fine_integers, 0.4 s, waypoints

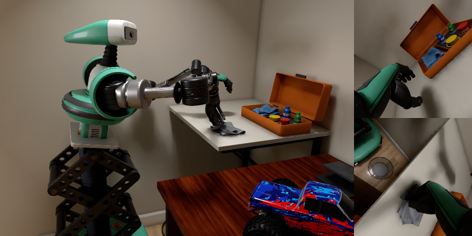R 542 -129 46, 26 -51 -82, 11 86 -51, 0, tips 16 47 124, 21 60 125, 4 48 126, -12 47 122, -27 49 109. L 685 83 137, 36 13 -92, -93 12 -35, 56, tips 15 -11 125, 21 -82 126, 4 -82 125, -13 -82 122, -27 -85 109. Base. Camera -102 -1298 498, 33 89 -31, 94 -35 1
54248,-12935,4597,442,27502,-7727,0,1594,4728,12437,2071,6014,12533,431,4785,12593,-1235,4692,12164,-2723,4877,10902,68498,8258,13708,-18607,20478,-2111,5600,1542,-1114,12455,2145,-8186,12551,352,-8242,12524,-1278,-8230,12170,-2736,-8462,10902,0,0,0

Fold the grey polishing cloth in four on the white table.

54745,-13578,4518,-53,27282,-8100,29,1579,5548,12146,2029,5565,12427,464,4363,12378,-1235,4685,12164,-2717,4873,10902,68730,8451,13651,-18626,20465,-2228,5610,1580,-1056,12452,2142,-8204,12551,355,-8248,12520,-1275,-8236,12169,-2720,-8402,10905,-5,0,-1
